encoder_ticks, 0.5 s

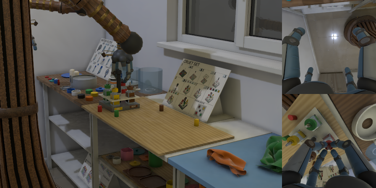R joints 18 46 -87 95 45 -96 66, 552 88 158, 1 0 -100, 99 13 0, 23, tips 0 -21 179, 21 0 179, 0 22 179, -22 0 179. L joints 20 68 101 131 -66 -97 -21, 111 655 310, 0 0 -100, 66 -75 0, 195, tips 0 110 179, 110 0 179, 0 -110 179, -110 0 179. Torso joints 561. Base. Camera -548 -2062 698, 48 84 -25, 87 -49 0
2253,2567,1063,3132,2564,956,2795,23,0,-21,179,21,0,179,0,22,179,-22,0,179,2281,2821,3194,3534,1296,950,1814,195,0,110,179,110,0,179,0,-110,179,-110,0,179,561,0,0,2048

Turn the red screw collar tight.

2248,2544,1082,3122,2541,947,2895,24,0,-22,179,21,0,178,0,22,179,-21,0,179,2281,2821,3193,3534,1296,950,1815,195,0,110,179,110,0,179,0,-110,179,-110,0,179,560,0,0,2048
